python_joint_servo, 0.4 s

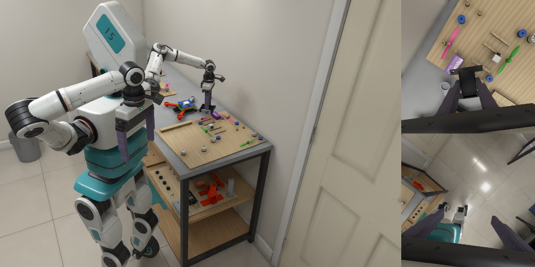R joints 155 42 -113 106 -39 102 -121, 318 -194 403, 0 0 -100, 0 -100 0, 128. L joints 58 122 -82 87 -72 71 -24, 148 701 102, 0 0 -100, 21 -98 0, 41. Torso joints 396. Base. Camera 881 -875 1020, -37 75 -54, 89 46 3
right.servo_j([2.711, 0.741, -1.970, 1.853, -0.689, 1.772, -2.109])
right.gripper.move(0.128)
left.servo_j([1.008, 2.126, -1.434, 1.524, -1.253, 1.239, -0.427])
left.gripper.move(0.041)
torso.move(0.396)
base.move(0.000, 0.000, 0.000)

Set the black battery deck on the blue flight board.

right.servo_j([2.711, 0.741, -1.970, 1.852, -0.689, 1.772, -2.110])
left.servo_j([1.043, 2.270, -1.539, 1.502, -1.193, 1.226, -0.309])
left.gripper.move(0.031)
